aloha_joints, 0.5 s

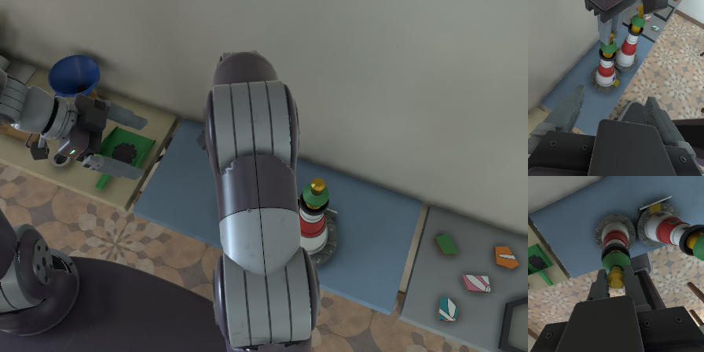R joints -29 34 20 83 0 43 38, 452 26 293, 0 0 -100, -17 -99 0, 26. L joints 34 13 16 134 -113 -51 21, 340 185 364, 31 -66 -68, -90 -43 0, 91. Torso joints 868. Base. Camera 34 -185 1098, 42 17 -89, 39 -92 0
[0.595, 0.235, 0.276, 2.347, -1.964, -0.893, 0.367, 0.97, -0.500, 0.589, 0.346, 1.453, 0.001, 0.755, 0.666, 0.27, 0.868, 0.000, 0.000, 0.000]

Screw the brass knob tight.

[0.594, 0.214, 0.321, 2.320, -1.967, -0.894, 0.372, 0.97, -0.499, 0.624, 0.287, 1.488, 0.003, 0.744, 1.774, 0.13, 0.870, 0.000, 0.000, 0.000]
